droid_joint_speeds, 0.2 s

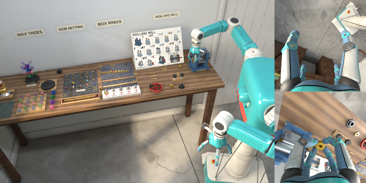R joints 80 94 -71 110 -75 87 -150, 404 -424 158, 0 1 -100, 100 6 0, 20, tips 0 -16 122, 16 0 122, 0 17 122, -17 0 122. L joints 124 104 -108 117 -68 92 -57, 348 431 227, 1 0 -100, 0 -100 0, 126, tips 0 73 123, 73 0 123, 0 -73 123, -73 0 123. Torso joints 417. Base. Camera 579 1159 1252, 13 -73 -67, -99 -13 -5

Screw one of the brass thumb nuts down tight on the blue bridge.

[0.00, 0.36, 0.12, -0.37, 0.16, 0.27, -0.67, 0.96, 0.000, 0.000, 0.000, 0.000, 0.000, 0.000, 0.000, 0.000, 0.000, 0.000, 0.000, 0.000, 0.00, 0.00, 0.00, 0.00, 0.00, 0.00, -0.01, 0.00, 0.000, 0.000, 0.000, 0.000, 0.000, 0.000, 0.000, 0.000, 0.000, 0.000, 0.000, 0.000, 0.000, 0.000, 0.000, 0.00]
